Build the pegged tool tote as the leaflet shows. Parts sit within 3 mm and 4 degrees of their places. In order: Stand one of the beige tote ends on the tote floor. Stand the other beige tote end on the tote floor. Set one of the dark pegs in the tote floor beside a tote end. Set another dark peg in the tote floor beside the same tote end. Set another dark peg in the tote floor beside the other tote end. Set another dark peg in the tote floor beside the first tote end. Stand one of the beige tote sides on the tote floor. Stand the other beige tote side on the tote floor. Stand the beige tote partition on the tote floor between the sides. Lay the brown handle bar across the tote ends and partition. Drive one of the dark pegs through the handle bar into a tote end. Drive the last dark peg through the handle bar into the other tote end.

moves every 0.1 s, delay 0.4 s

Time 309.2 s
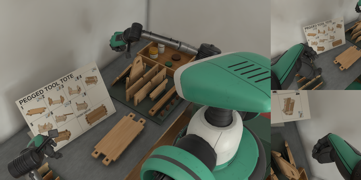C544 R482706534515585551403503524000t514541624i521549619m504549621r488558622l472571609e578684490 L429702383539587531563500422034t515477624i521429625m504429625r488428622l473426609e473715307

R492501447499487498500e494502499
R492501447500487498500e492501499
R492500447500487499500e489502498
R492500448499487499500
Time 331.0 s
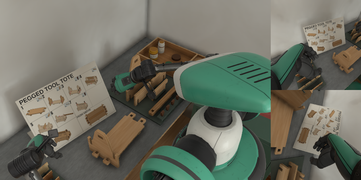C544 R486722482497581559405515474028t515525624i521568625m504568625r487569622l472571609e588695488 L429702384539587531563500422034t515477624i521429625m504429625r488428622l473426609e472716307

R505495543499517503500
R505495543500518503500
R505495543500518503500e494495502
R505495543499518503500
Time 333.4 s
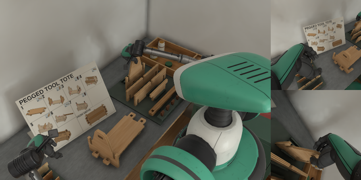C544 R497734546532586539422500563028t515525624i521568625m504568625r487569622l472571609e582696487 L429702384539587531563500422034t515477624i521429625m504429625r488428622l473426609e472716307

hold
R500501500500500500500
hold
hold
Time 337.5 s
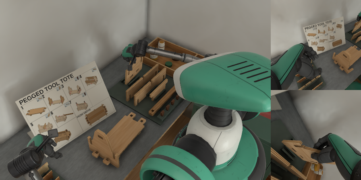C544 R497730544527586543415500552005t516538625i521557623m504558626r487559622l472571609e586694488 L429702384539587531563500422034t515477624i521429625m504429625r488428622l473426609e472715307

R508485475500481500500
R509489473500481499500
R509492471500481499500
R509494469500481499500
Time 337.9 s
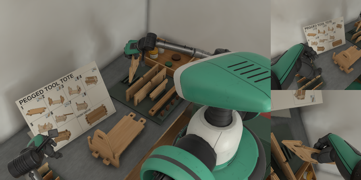C544 R499719538515585551403501526005t516538625i521557623m504558626r487559622l472571609e596689489 L429702384539587531563500422034t515477624i521429625m504429625r488428622l473426609e473715307

R510497468500481499500
R510499467500481499500
R511500466499481499500
R511501466499481500500
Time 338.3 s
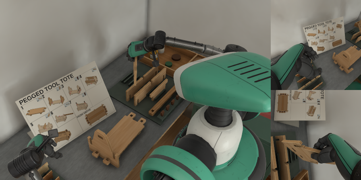C544 R501714526500585553400502497005t516538625i521557623m504558626r487559622l472571609e607683489 L429702384539587531563500422034t515477624i521429625m504429625r488428622l473426609e473715307

R510504467500481500500
R509506468500481499500
R509509469500481499500
R509512469500481500500
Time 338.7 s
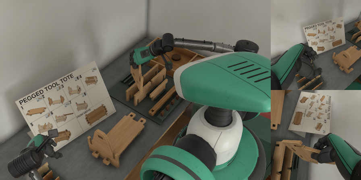C544 R505714512486584552405504469005t516538625i521557623m504558626r487559622l472571609e617677487 L429702384539587531563500422034t515477624i521429625m504429625r488428622l473426609e473715307

R509514470500481500500
R509517471500482499500
R507522476500485499500
R504526482500489500500
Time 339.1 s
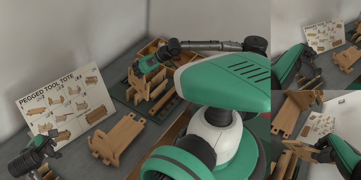C544 R508716498473584547418505444005t516538625i521557623m504558626r487559622l472571609e623670484 L429702384539587531563500422034t515477624i521429625m504429625r488428622l473426609e473715307

R501524489500494500500
R500520495
R500511498500499500500
hold
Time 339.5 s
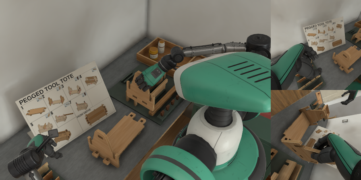C544 R511724485462584539435506424005t516538625i521557623m504558626r487559622l472571609e625668483 L429702384539587531563500422034t515477624i521429625m504429625r488428622l473426609e472715307

hold
hold
hold
R500499501
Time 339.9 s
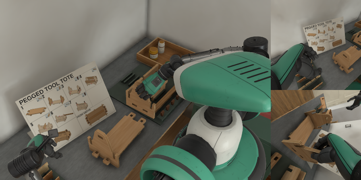C544 R511733482460584537440506420005t516538625i521557623m504558626r487559622l472571609e624671483 L429702384539587531563500422034t515477624i521429625m504429625r488428622l473426609e472715307

hold
R500499501
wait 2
R502507501499500501500
R503515502498500502500
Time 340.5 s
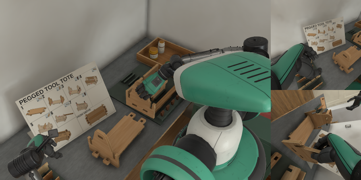C544 R511733482460584537440506420005t516538625i521557623m504558626r487559622l472571609e624671483 L429702384539587531563500422034t515477624i521429625m504429625r488428622l473426609e473715307

R502520502498500502500
R501521500
R500521499
R500520498
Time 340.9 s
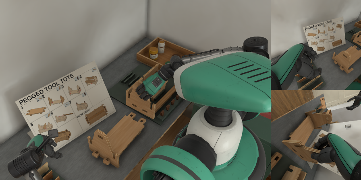C544 R511735483459584536440505420005t516538625i521557623m504558626r487559622l472571609e624671483 L429702384539587531563500422034t515477624i521429625m504429625r488428622l473426609e473715307

R500516498
R499510497
R499505498
hold
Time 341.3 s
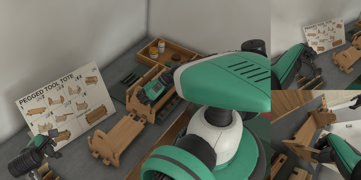C544 R512744483458584535440503420005t516538625i521557623m504558626r487559622l472571609e623674484 L429702384539587531563500422034t515477624i521429625m504429625r488428622l473426609e473715307

hold
R499500498
R497500496
R496499494
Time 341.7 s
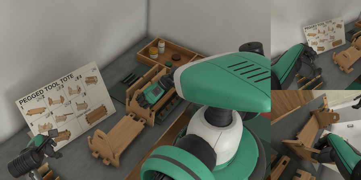C544 R511749482458584535440503420005t516538625i521557623m504558626r487559622l472571609e622677484 L429702384539587531563500422034t515477624i521429625m504429625r488428622l473426609e472715307

R496499494
R496499494
R496498495
hold
hold
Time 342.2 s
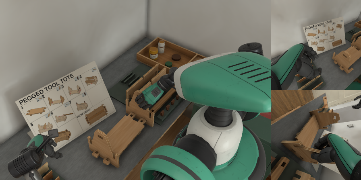C544 R510749481458584535440503420005t516538625i521557623m504558626r487559622l472571609e622678484 L429702384539587531563500422034t515477624i521429625m504429625r488428622l473426609e473715307

R500499499
hold
hold
R498499497501499501500
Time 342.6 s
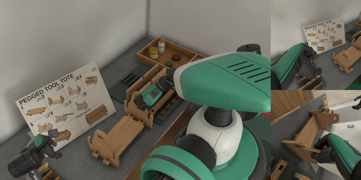C544 R509748479458584535440503420005t516538625i521557623m504558626r487559622l472571609e621680484 L429702384539587531563500422034t515477624i521429625m504429625r488428622l473426609e472715307

R497499495
R496499493
R495499493e495502502
R495499493
R495499493
